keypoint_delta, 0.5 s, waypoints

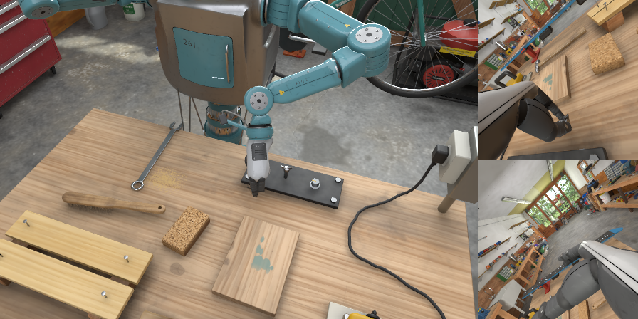R -226 270 730, 77 14 -63, -64 10 -76, 96, tips 15 -12 123, 21 106 124, 4 106 125. L 40 705 549, 1 100 0, -8 0 100, 2, tips 18 -35 125, 16 -59 126, 6 -45 62. Camera 1609, 0 74 68, 100 0 0

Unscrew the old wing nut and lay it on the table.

R500501500500499500500499501 L497530490502499494497499502t500485495i502515494m500500500
